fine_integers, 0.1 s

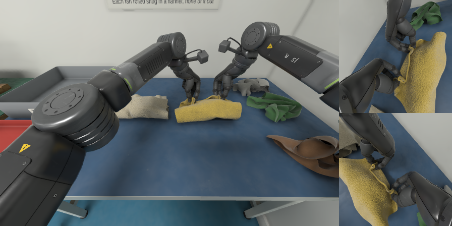R 683 -210 831, -43 0 -90, 86 30 -41, 0, tips 14 40 123, 25 54 125, 1 54 124, -10 43 56, -22 42 51. L 701 -91 817, -25 -1 -97, -69 70 18, 0, tips 16 -42 122, 29 -53 125, 2 -52 124, -10 -43 56, -22 -42 51. Base. Head 0 20. Camera 283 -1 1116, 74 0 -67, 0 -100 0
68302,-20980,83121,-16338,-22283,3634,0,1410,3990,12298,2537,5383,12510,91,5378,12418,-975,4258,5576,-2205,4207,5077,70053,-9126,81721,11251,-26723,-1381,0,1577,-4184,12244,2923,-5293,12501,242,-5237,12387,-1042,-4317,5585,-2193,-4210,5097,0,0,0,10,3480

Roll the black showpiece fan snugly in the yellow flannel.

68541,-20956,82318,-16508,-22343,3588,0,1889,7031,10772,2000,3776,11770,473,4003,11710,-984,4243,5609,-2169,4133,5085,70312,-9096,81490,11394,-26774,-1323,0,1964,-7063,10730,2017,-3815,11766,523,-3859,11633,-1064,-4342,5557,-2118,-4127,5157,8,1,1,2,3480
